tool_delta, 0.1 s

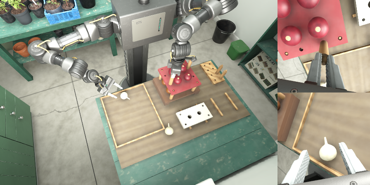R -136 932 511, 65 76 -7, -52 37 -77, 58. L 199 801 554, 0 100 -1, -15 0 -99, 10. Base. Camera 1068, 0 88 48, 100 0 0

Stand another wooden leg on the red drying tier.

R500500501500500500500 L501500516501500500490 B500500500
